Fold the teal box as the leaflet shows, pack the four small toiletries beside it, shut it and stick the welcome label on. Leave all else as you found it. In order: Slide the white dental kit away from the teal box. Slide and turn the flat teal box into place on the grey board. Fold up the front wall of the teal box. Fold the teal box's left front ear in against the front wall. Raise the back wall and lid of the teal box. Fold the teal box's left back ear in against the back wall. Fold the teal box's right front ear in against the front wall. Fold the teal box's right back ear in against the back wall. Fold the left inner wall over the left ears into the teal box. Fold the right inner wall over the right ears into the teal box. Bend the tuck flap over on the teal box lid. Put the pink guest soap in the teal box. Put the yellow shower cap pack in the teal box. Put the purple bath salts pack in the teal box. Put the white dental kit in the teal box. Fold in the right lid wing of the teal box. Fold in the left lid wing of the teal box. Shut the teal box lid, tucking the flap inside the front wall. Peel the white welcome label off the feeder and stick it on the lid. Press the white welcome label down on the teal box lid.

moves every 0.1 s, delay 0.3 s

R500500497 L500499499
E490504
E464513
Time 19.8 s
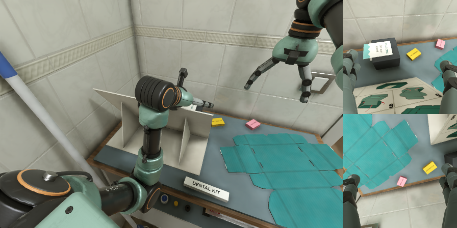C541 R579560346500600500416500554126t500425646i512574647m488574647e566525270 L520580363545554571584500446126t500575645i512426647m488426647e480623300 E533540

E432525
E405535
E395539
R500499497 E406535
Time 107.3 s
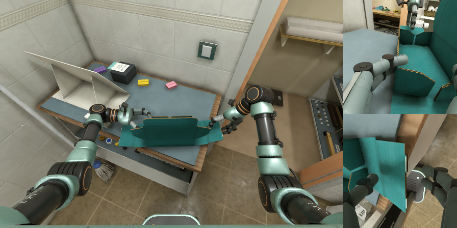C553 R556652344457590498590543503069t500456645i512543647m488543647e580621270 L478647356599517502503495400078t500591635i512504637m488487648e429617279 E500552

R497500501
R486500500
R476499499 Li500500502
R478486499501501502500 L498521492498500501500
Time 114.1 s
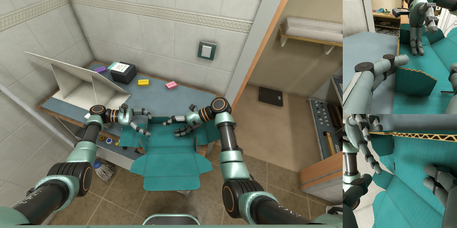C553 R503648342416554492554584506083t500446645i512546647m488546647e554624268 L478648356599516503503502400074t500588638i512505637m488489648e429617279 E500552

Ri500520498m500520498 L500500495497501501500t500503499i500497501m500499500
Ri500521497m500521498 L497492497500501500500t500504498i500496501m500499499
Ri500522497m500522497 L485483499507501500500t500502499i500492502m500497498
Ri500523496m500523497 L473479498513501500500t500501500i500472507m500480497
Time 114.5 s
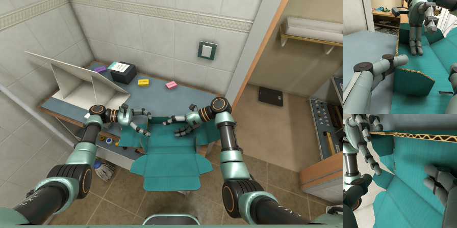C553 R503648341416554492554584506084t500446645i512547647m488547647e554624268 L478647355598517503503500400076t500588638i512504637m488486648e429618277 E500552

Ri500523496 L468489490515500500500t500502499i500451509m500464496
Ri500524496m500524496 L475501482514500500500t500508493i500447508m500447495
Ri500524496m500524496 L495507480513500500500t500512488i500449502m500455497
Ri500524495m500524496 L514508484510500500500i500458494m500464493
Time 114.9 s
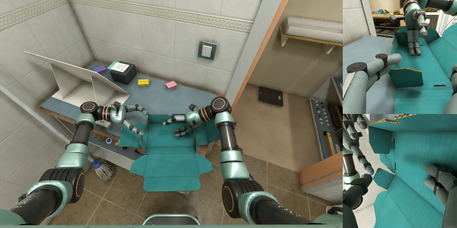C553 R503648341416554492554584505086t500446645i512548647m488549647e554624267 L470640353598518504502513401094t500591636i512488642m488473647e425618274 E500552

Ri500524495m500524495 L524505492505500500500t500505494i500464487m500477490
Ri500524495m500524495 L526502499
Ri500525495m500525495 L525501502t500506495
L518501502t500506494
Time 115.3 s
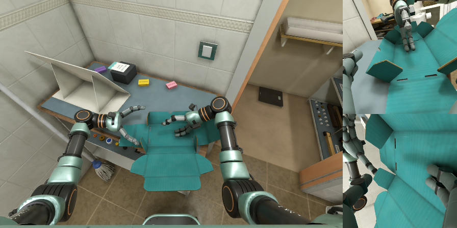C553 R503647341416554492554584505087t500446645i512551647m488551647e555624268 L470643346598517507502529404126t500596631i512428646m488420643e421623265 E500552

Rm500525495 L498498502496500499500t500503495
Ri500525494 L482494502491500499500t500502497
Ri500526494m500526495 L484491503487500500500t500501499
L494490501486500500500
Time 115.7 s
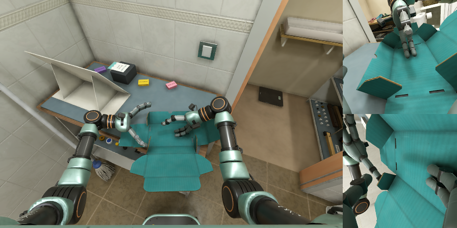C553 R503647341416554492553584505088t500446645i512551647m488551647e554624267 L478643346598517507502530405126t500601627i512411637m488410636e427625263 E500552

Ri500526494 L504493493490500500500t500502499
Rm500526494 L511498484
L515502479503500500500
Rm500527494 L514504479506500500500
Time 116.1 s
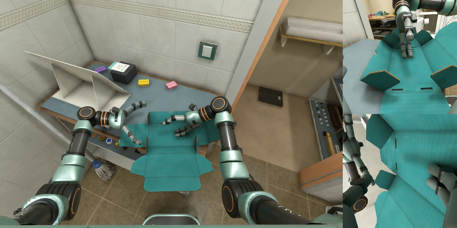C553 R503647341416554492554584505089t500446645i512552647m488552647e554624268 L473639346598517505502514401126t500601626i512410636m488410636e424623265 E500552

Ri500527494 L508503488505500500500t500497502
L503502497t500495504
Lt500494506
Rm500527494 Lt500493506
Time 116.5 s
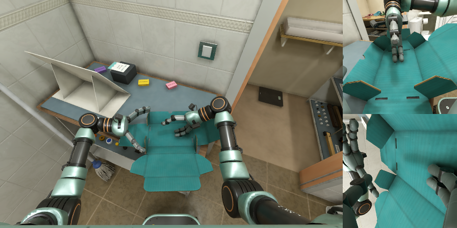C553 R503647341416554492553584505089t500446645i512552647m488552647e554624268 L478639337598518505502515401126t500602626i512410636m488410636e425627256 E500552

Lt500493506
Li500503503m500503503
Ri500527493 L500505497503500500500t500495504
L500509493506500500500t500499500i500501500m500499500
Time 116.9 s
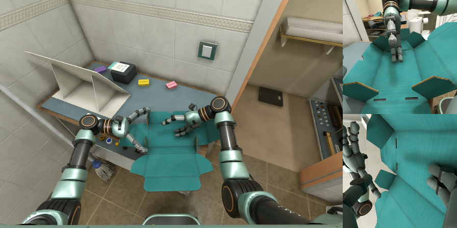C553 R503647341416554492553584505089t500446645i512552647m488552647e554624268 L479640337598517505502516401126t500596631i512410636m488410636e425627255 E500552

L500507494t500493505i500506503m500505503
Lt500498502i500501500m500501501
Rm500527493 Lt500497502i500504503m500506503
Lt500501500i500498500m500500499
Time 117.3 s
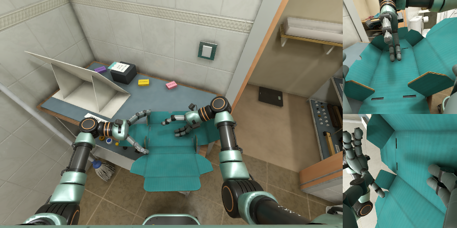C553 R503647341416554492553584505090t500446645i512553647m488553647e554624268 L478642334598517506502522402126t500590635i512412638m488411638e425628253 E500552

Lm500499500
Li500498499m500498499
L500501502500500500500
L501502503502500500500
L501503505503500500500
L501502512501500500500
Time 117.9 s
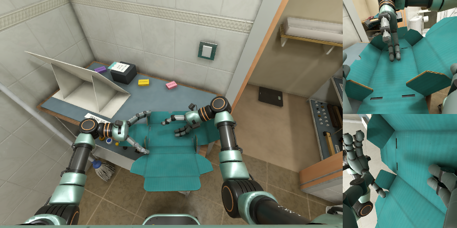C553 R503647341416554492553584505090t500446645i512553647m488553647e554624268 L478642334598517506502522402126t500588638i512413639m488413639e425628252 E500552

L500499519498500500500
L500498523495500500500t500499500
L500501525493500501500
Rm500527494 L500505524492500501500t500497501
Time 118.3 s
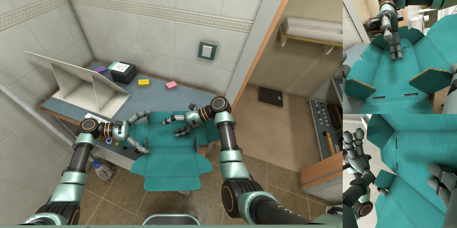C553 R503647341416554492553584505090t500446645i512553647m488553646e554624268 L478642336598517507502524403126t500589637i512413639m488413639e425628254 E500552

L500508523491499500500
L500512521490500500500
L500516519488500500500t500497502
L500520512487500500500t500497502
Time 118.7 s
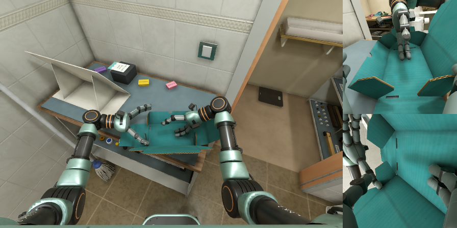C553 R503647342416553492553585506090t500446645i512553647m488553646e554624268 L478642344598517505502516401126t500590636i512413639m488413639e427624264 E500552

L501522506488500501500
Ri500526494 L500518502493500501500
Rm500526494 Lt500495503
hold
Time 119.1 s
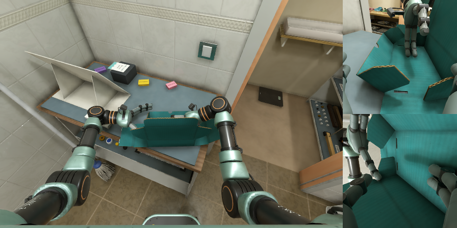C553 R503647341416553492553585505090t500446645i512553647m488553647e554624268 L478647352599516501502495400126t500589637i512413639m488413639e429620275 E500552

Lt500494504
Ri500525494 Lm500506505
Lm500519508
Lm500522509
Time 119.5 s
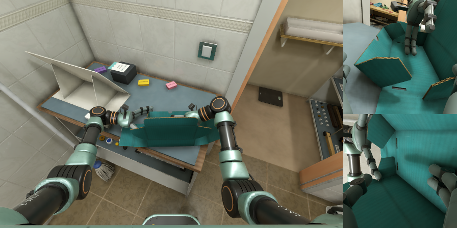C553 R503647342416553492553585506090t500446645i512554647m488553647e554624268 L478649352599517500502485401126t500590636i512413639m488413639e430618277 E500552

Lm500523508
Lm500523505
Lm500523504
Lm500524502
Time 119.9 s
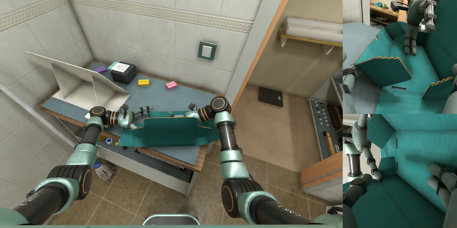C553 R503647342416553492553585506090t500446645i512554647m488553647e554624268 L478649352599517500502485401126t500590636i512413639m488428646e430618277 E500552

Lm500523501
Ri500524494 Lt500493504m500523500
Lm500523498
Rm500525494 Lm500523498
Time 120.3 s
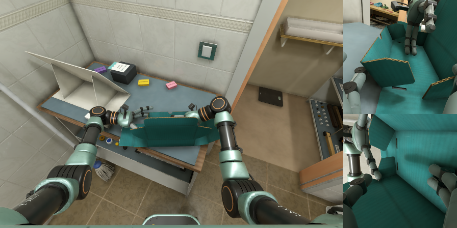C553 R503647342416553492553585506090t500446645i512554647m488553647e554624268 L478649352599517500502485401126t500591636i512413639m488450651e430618277 E500552

Lm500523497
Lm500523496
hold
L499508499506500501500
